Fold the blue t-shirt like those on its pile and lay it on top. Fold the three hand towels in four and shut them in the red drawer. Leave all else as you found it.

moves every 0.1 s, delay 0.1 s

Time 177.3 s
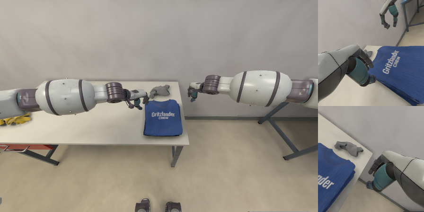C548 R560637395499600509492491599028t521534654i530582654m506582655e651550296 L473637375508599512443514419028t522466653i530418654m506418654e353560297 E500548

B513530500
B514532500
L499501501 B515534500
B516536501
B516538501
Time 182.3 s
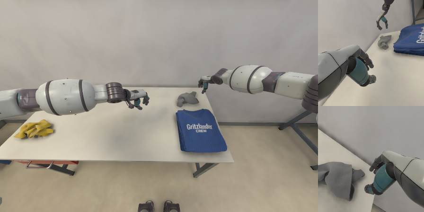C548 R598654441499600508492492599056t521520654i530596654m506596655e636555312 L473637375508599512443514419028t522466653i530418654m506418654e353560297 E500548

hold
R499508498e504518496 L500506499499500500500e499517497
R498523496498500500500e511553489 L500518498498500500500e497551492
R500536495e514579485 L500529497e497577489
R502530499e513583484 L500527500e498581488
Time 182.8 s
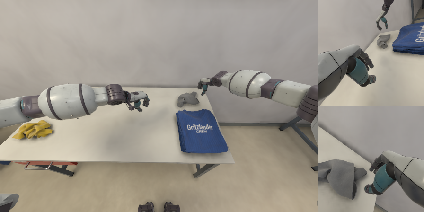C548 R597659436499600506492494599056t521520654i530596654m506596655e638563307 L473640371508599509443512419028t522466653i530418654m506418654e353567293 E500548

R503507505e508571484 L499512504e501571488
R502494505503500500500e500558486 L499501503503500500500e505557487
R501489503503500500500e494541489 L499493502e507539488
R501489502e494518494 Le506518493
L500499500501499501500
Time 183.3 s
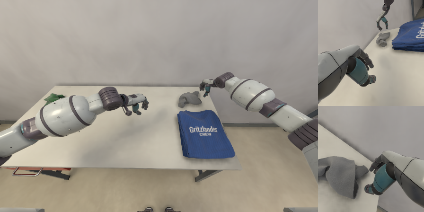C548 R597652429499600509492491599056t521520654i530596654m506596655e640589291 L473634363509599511442514419028t522466653i530418654m506418654e354592277 E500548

L500504500
L500502500500500500500
R498500502500501500500t500505500i500498500m500497500
R492500506498502500500t500506500i500495500m500495500
R485501511496504500500m500495500 L500501500
